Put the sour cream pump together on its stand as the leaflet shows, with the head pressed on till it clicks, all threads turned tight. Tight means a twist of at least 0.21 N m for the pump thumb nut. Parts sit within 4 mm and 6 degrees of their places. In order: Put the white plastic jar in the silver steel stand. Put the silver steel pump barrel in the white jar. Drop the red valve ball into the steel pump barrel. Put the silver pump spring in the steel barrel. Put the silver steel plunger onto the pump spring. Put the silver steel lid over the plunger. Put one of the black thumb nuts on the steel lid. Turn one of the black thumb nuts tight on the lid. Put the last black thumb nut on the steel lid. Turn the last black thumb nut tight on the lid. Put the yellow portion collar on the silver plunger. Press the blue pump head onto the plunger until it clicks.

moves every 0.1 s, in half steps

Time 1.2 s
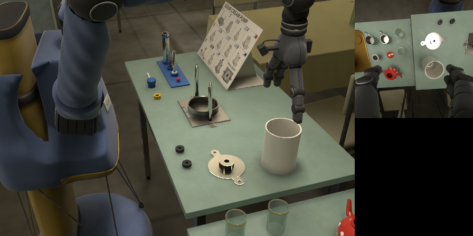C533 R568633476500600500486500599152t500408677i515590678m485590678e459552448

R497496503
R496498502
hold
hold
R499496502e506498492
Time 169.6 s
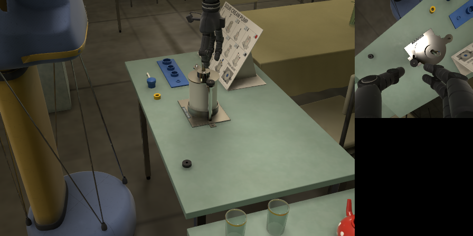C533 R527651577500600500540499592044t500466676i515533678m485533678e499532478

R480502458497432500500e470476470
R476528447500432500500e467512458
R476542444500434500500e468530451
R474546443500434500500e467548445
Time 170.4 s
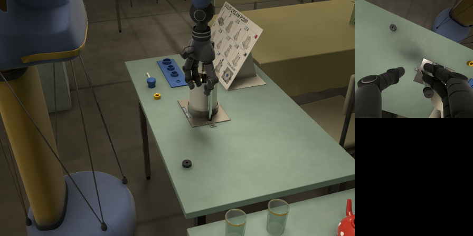C533 R517668552500600500438500579044t500466676i515533678m485533678e486540460

R473548444500434500500e454532449
R475548446500434500500e454540452
R476548444500432497500e445560445
R474548443500432497500e442560448
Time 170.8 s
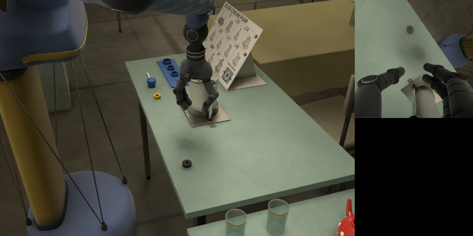C533 R512679539500600500408500539044t500466676i515533678m485533678e476549450

R474546443498432499500e446546456
R476546444498432499500e446534459
R477546445500434500500
R476548444500440500500e438548459
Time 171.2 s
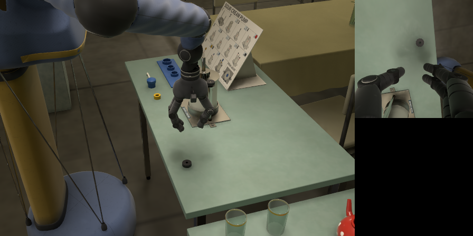C533 R507690527500600500400500490044t500466676i515533678m485533678e465557441

R474552443500450497500
R473552442500472497500
R476548447
R482544462500500500500
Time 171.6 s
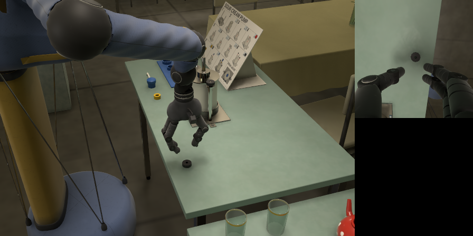C533 R502701515500600500404500473044t500466676i515533678m485533678e452565434

R489534478
R495520491
R495510496
hold
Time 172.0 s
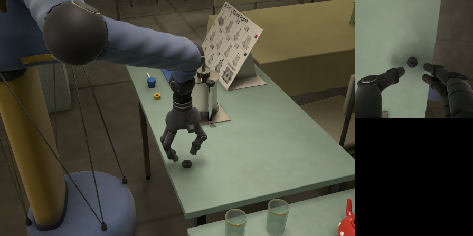C533 R501706513500600500404500473044t500466676i515533678m485533678e450568433

R499498502
Re484518495
R499498502
hold
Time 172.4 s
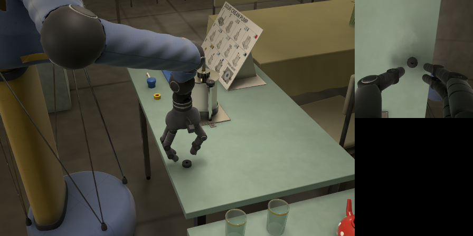C533 R501706512500600500404500473044t500466676i515533678m485533678e449569433

hold
R499496502
R501498498
R503500497
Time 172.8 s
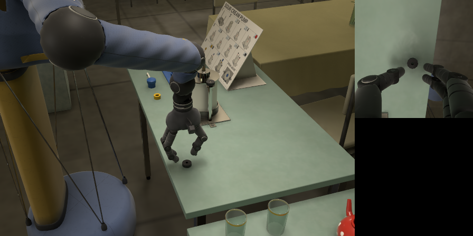C533 R502706512500600500404500473044t500466676i515533678m485533678e449570432

R504502495
R504504495
R504504495
R504502495
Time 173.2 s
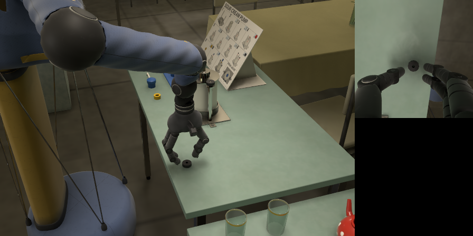C533 R503708511500600500404500473044t500466676i515533678m485533678e449570433

R504502495498498499500
R504504495
R503506497
R501506498
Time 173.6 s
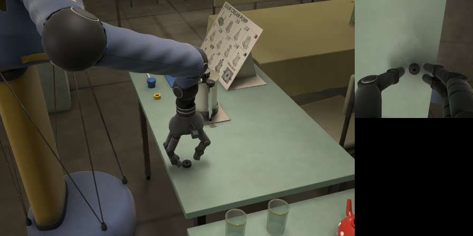C533 R504709509500600499404500472044t500466676i515533678m485533678e449571433

R500506500
R499508502
R499508502
R497508500
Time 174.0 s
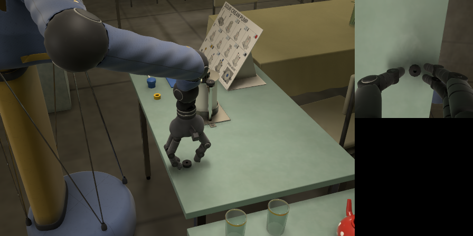C533 R505712509500600499404500472044t500466676i515533678m485533678e450571433

R497508500
R497506500
R499506502
R497506503
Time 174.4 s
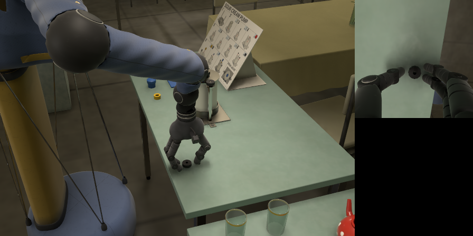C533 R504714509500600499404500472044t500466676i515533678m485533678e451572433

hold
R499496502
hold
hold
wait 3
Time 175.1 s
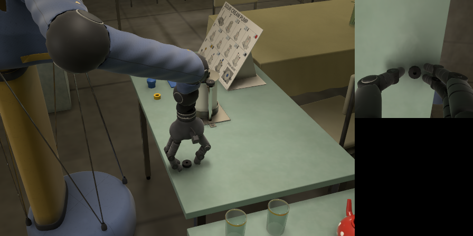C533 R504714509500600499404500472044t500466676i515533678m485533678e451572433

R497496503503500500500t500504500i500495500m500495500
hold
R496496502502502501500t500504500i500495500m500495500
Rt500504500i500495500m500495500
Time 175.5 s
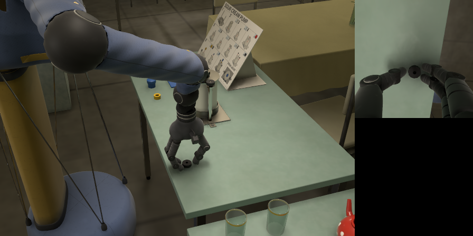C533 R504714509500600501404500473034t500471676i515528678m485527678e450572433

Rt500504500i500495500m500495500
Rt500504500i500495500m500495500
Rt500504500i500495500m500495500
Rt500504500i500495500m500495500
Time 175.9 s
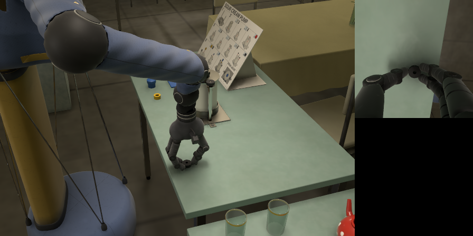C533 R504714509500600501404500473024t500475676i515522678m485522678e450572433

Rt500504500i500495500m500495500
Rt500501499i500498499m500498499
Rt500507498i500495498m500495498
R499498502t500512495i500491496m500491496
Rt500514495i500490497m500490497
Rt500514495i500490496m500489496
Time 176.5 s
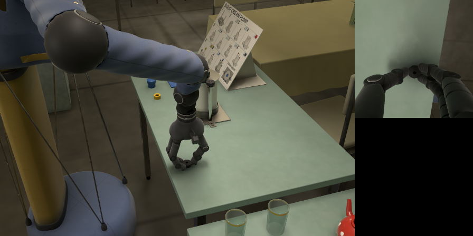C533 R504714509500600501404500473020t500477676i515520678m485520678e450572433

hold
hold
R499476507i500490497
R500456516
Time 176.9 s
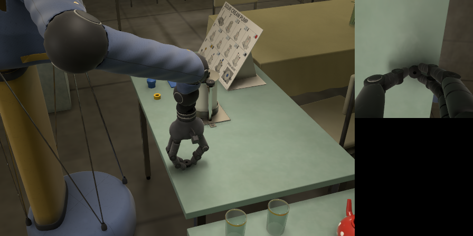C533 R504713509500600501404500473019t500477676i515519677m485520678e450572433

R502440533
R501436550
R506430569
R508430582e561476529
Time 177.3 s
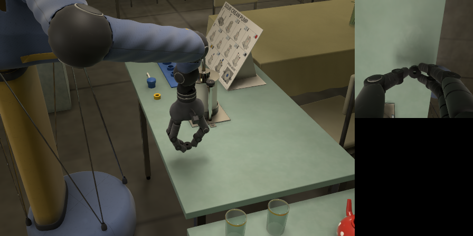C533 R505699519500600501404501473019t500478676i515520678m485520678e454569435

R510428586
R510428586
R506428585
R506428585
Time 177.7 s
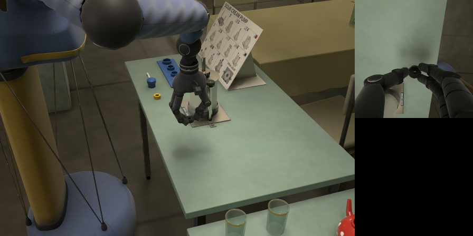C533 R508684537501600501404501473019t500478676i515520678m485520678e469563443

R507428586e570462554
R508428589
R509428587
R507430586
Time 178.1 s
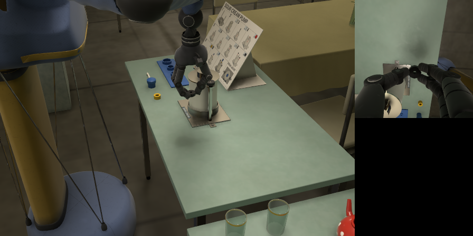C533 R510669556500600501404501473019t500478676i515520678m485520678e484554456

R507428586e558456562
R507430586e555452568
R507434586e551450570
R508442589e546426576
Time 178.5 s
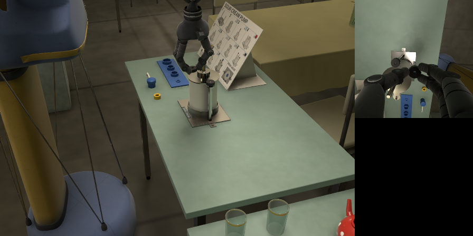C533 R512654574500600501404501473019t500478676i515520678m485520678e497543471

R509452597e547406595
R509464603e545406609
R509480606e543426612
R511494604e542460604
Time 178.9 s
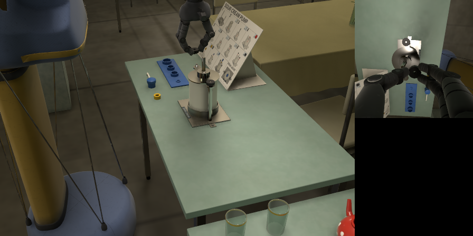C533 R515647596500600500404500473019t500478676i515520678m485520678e508523495

R510514598e545500593
R509532590e546524586
R505554566e539540566
R502568538
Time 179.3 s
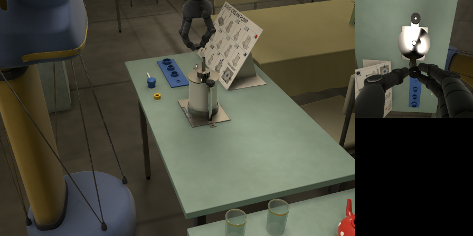C533 R517654614500600500404500473019t500478676i515520678m485520678e518525515

R499566514
R497552503
R496532502
R496516502
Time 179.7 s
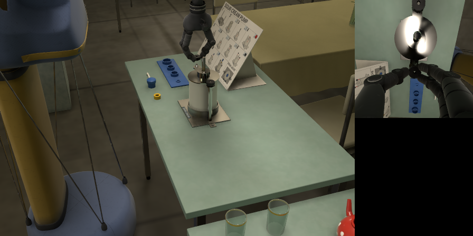C533 R517665616500600501404500473019t500478676i515520678m485520678e521534518

R497504503
hold
hold
hold
hold
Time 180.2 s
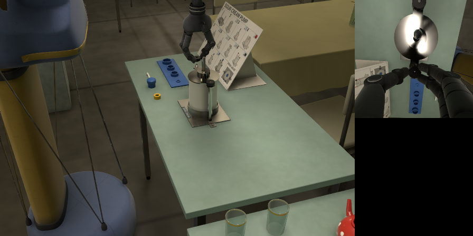C533 R517666616500600501404501473019t500478676i515520678m485520678e522534518

hold
R497500500
hold
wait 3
R497502503
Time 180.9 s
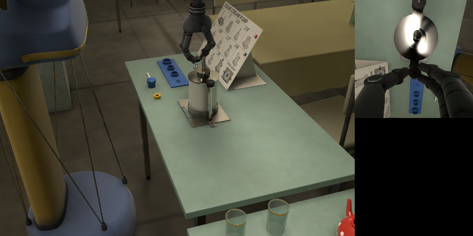C533 R517667616500600501404501473019t500478676i515520678m485520678e522535518

R497508503
R497510503
R499508502
R499508502
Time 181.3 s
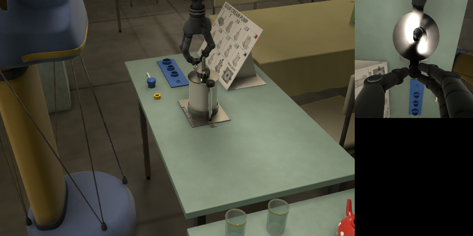C533 R517669616500600501404500473019t500478676i515520678m485520678e522536518

R499508502
R497508503
R497508503
R499510502e501502506
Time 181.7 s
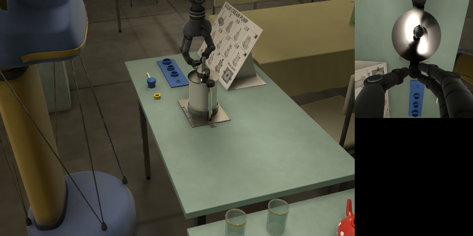C533 R517671616500600501404501473019t500478676i515520678m485520677e523538519

R497510500e500504503
R497508500e501510496
R499498502e499504494
R499496502e498500499
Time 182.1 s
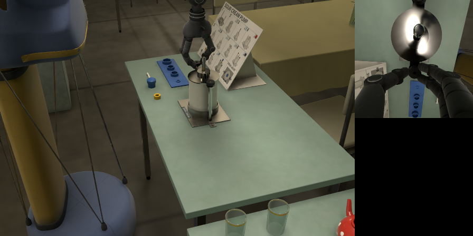C533 R517672616500600501404501473019t500478676i515519678m485520677e523537520

Re498502499
hold
hold
hold
R497498500498498499500t500507498i500494498m500494498
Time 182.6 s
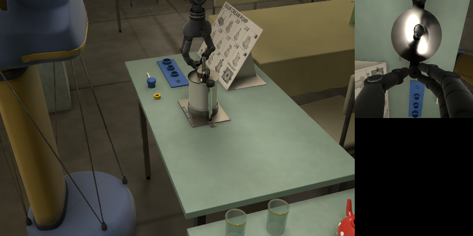C533 R517672616500600501404500473019t500478676i515519678m485520677e523537520

R497498500497498500500t500501500i500499500m500499500
R496496502497498500500t500499500i500501500m500501500
R496496502498494499500t500498500i500503500m500503500
R496494502500484500500t500497500i500504500m500504500
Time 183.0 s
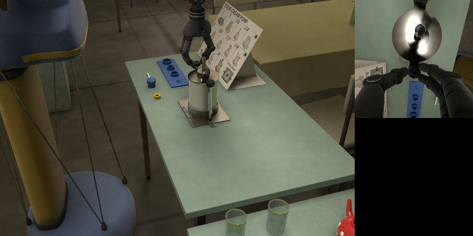C533 R517672616500600500405500469025t500475676i515522678m485522678e523536521

R497492500500468500500i500503500m500503500
R497492500500440500500t500499499
R497494503500416500500i500502500m500502500
R497496503500404500500t500499500i500502500e498482506
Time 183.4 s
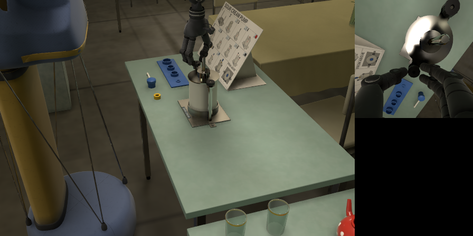C533 R517671616500600500431500428029t500473676i515525678m485525678e523534522

R497498503500402500500i500502500m500502500
R497496503500402500500
R497496500500402500500i500501500e497486503
R497498500500402500500e497482503
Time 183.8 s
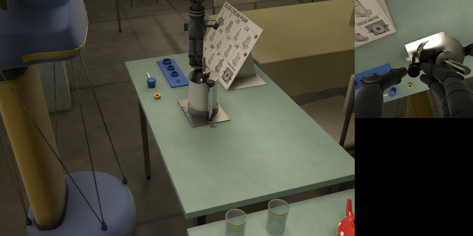C533 R517671616500600499497499400031t500472676i515526678m485526678e522530524

R496498502502402501500e496482505
R497498503502404501500
R499498502500404500500
R497500500500404500500e497482510
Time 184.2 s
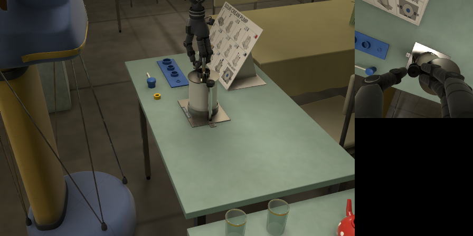C533 R517671616500600499557500418031t500472676i515526678m485526678e522526526

R497502500500402500500
R497500503501402498500
R497500503502402501500e498486506
R497500500500418500500
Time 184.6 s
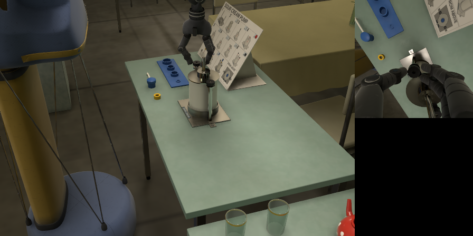C533 R517672616500600499599500485032t500472676i515526678m485526678e521522529

R499500502500456500500
R499498502500486500500
hold
hold
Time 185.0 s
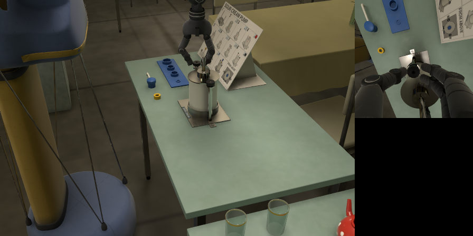C533 R517672616500600500600500497032t500472676i515526678m485526678e521521530

R496498502500502500500t500504500i500495500m500496500
hold
R499498502500502500500i500495500m500496500
R499498502t500498500i500495500m500496500
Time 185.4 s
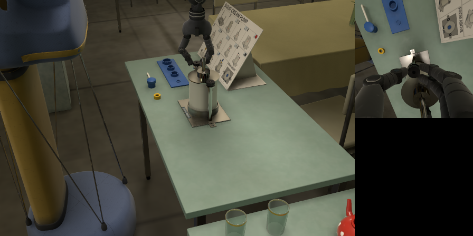C533 R517672616500600500600500496025t500474676i515522678m485523678e521521530

R499498502500504500500t500498500i500495500m500496500
R499498502500508500500i500495500m500496500
R499498502498522499500i500500499m500496500
R496498502498540499500i500501500m500496500
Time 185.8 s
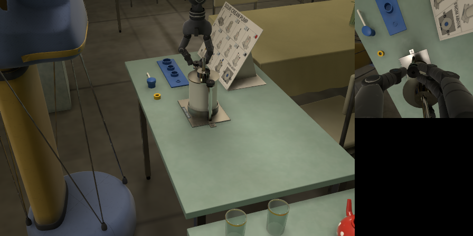C533 R517672616500600499599500484024t500472676i515518678m485518678e521522529

R496498502500566500500m500495500e502514488
R496498502500586500500t500504499i500496499m500498499
R497498503500596500500t500511497i500491497m500493497
R497498503498598499500t500517494i500486495m500488494e504524485
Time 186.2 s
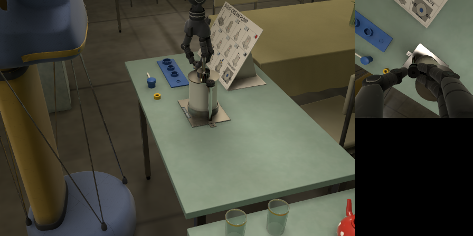C533 R517672616500600500576500435021t500474676i515518678m485518678e522525527

R497498503498598499500t500517494i500486495m500486494
R497496503498598499500t500517494m500486495e503520487
R499496502500598500500
R499496502500598500500e501522483
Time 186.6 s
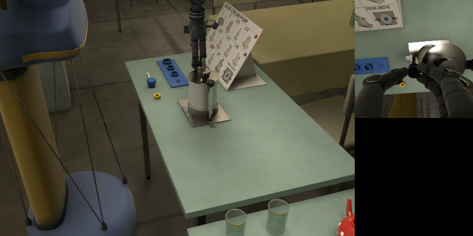C533 R517672616500600500504500400019t500475676i515517678m485517678e522530525

R499496502500598500500i500486495
R497498503498598499500e503520487
R499496502498600499500
R499496502498598499500e502520488
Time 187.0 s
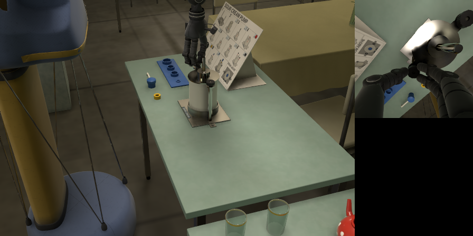C533 R517672616500600500436500423019t500475676i515517678m485518678e523534523

R499498502500598500500
R499498502500598500500e500520487
R499496502500598500500
R500496503498598499500
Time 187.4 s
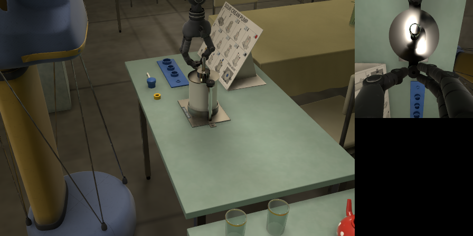C533 R517672616500600500401500485019t500476676i515517678m485518678e523538520

R499498502498598499500e502518491
R499498502500598500500
R499496502500598500500
R500496500498598499500e500518490
